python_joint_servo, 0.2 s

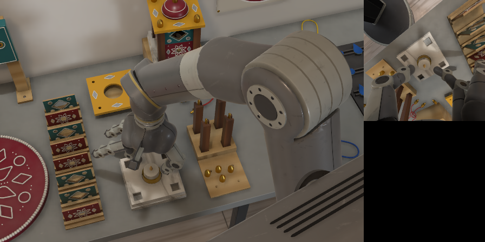R joints -11 13 1 126 -12 46 -39, 473 91 909, 2 1 -100, 77 63 3, 45, tips 0 -36 176, 30 120 161, 0 33 178, -30 118 163. Torso joints 704. Base. Camera -81 334 1931, 50 -29 -82, -49 -87 1
arm.servo_j([-0.191, 0.234, 0.022, 2.194, -0.201, 0.799, -0.685])
arm.gripper.move(0.045)
arm.move_thumb(0.000, -0.036, 0.176)
arm.move_index(0.030, 0.120, 0.161)
arm.move_middle(0.000, 0.033, 0.178)
arm.move_ring(-0.030, 0.118, 0.163)
torso.move(0.704)
base.move(0.000, 0.000, 0.000)

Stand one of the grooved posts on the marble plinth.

arm.servo_j([-0.190, 0.238, 0.022, 2.195, -0.200, 0.794, -0.685])
arm.gripper.move(0.046)
arm.move_index(0.030, 0.124, 0.157)
arm.move_middle(0.000, 0.034, 0.178)
arm.move_ring(-0.030, 0.124, 0.157)
torso.move(0.728)
